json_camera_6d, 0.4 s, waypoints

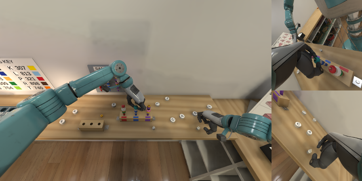R 345 183 548, 0 71 71, -17 -70 70, 14, tips 17 26 106, 17 68 108, 7 44 74. L 3 92 546, 0 71 70, -86 -36 36, 9, tips 17 -30 107, 18 -63 108, 7 -45 63. Base. Head 0 45. Camera 549, 0 -71 -71
{"right": {"position": [0.345, 0.183, 0.548], "rotation": [-0.986, 0.118, -0.121, -0.169, -0.695, 0.699], "gripper": 0.014, "thumb": [0.017, 0.026, 0.106], "index": [0.017, 0.068, 0.108], "middle": [0.007, 0.044, 0.074]}, "left": {"position": [0.003, 0.092, 0.546], "rotation": [-0.506, 0.608, -0.612, -0.863, -0.355, 0.360], "gripper": 0.009, "thumb": [0.017, -0.030, 0.107], "index": [0.018, -0.063, 0.108], "middle": [0.007, -0.045, 0.063]}, "base": [0.000, 0.000, 0.000], "head": [0.000, 0.785]}

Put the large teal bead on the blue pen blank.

{"right": {"position": [0.344, 0.183, 0.548], "rotation": [-0.986, 0.118, -0.121, -0.169, -0.695, 0.698], "gripper": 0.014, "thumb": [0.018, 0.027, 0.106], "index": [0.017, 0.068, 0.108], "middle": [0.007, 0.044, 0.074]}, "left": {"position": [-0.001, 0.070, 0.524], "rotation": [-0.505, 0.614, -0.606, -0.863, -0.358, 0.355], "gripper": 0.018, "thumb": [0.016, -0.022, 0.107], "index": [0.017, -0.070, 0.107], "middle": [0.007, -0.044, 0.067]}, "base": [0.000, 0.000, 0.000], "head": [0.000, 0.785]}
